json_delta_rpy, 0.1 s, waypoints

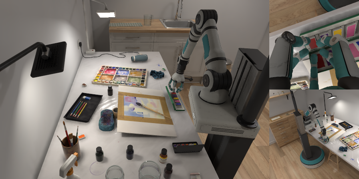R 207 -417 49, 11 14 -98, 85 50 17, 32, tips 0 -27 144, 21 -7 143, 13 18 143, -14 19 143, -20 -7 143. Base. Camera 390 914 891, 9 -83 -55, -99 -13 3

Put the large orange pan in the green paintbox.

{"arm": {"position": {"x": 2.7, "y": 8.5, "z": 51.0}, "rotation": {"roll": 0.1, "pitch": 0.0, "yaw": 0.0}, "grip": 0.31, "thumb": {"thumb_x": 0.0, "thumb_y": -5.9, "thumb_z": 2.9}, "index": {"index_x": 10.8, "index_y": -3.9, "index_z": 3.8}, "middle": {"middle_x": 6.8, "middle_y": 9.3, "middle_z": 3.7}, "ring": {"ring_x": -5.9, "ring_y": 7.9, "ring_z": 4.0}, "little": {"little_x": -10.9, "little_y": -3.8, "little_z": 4.0}}, "base": {"forward": -0.2, "left": -0.2, "turn_left": 0.0}}
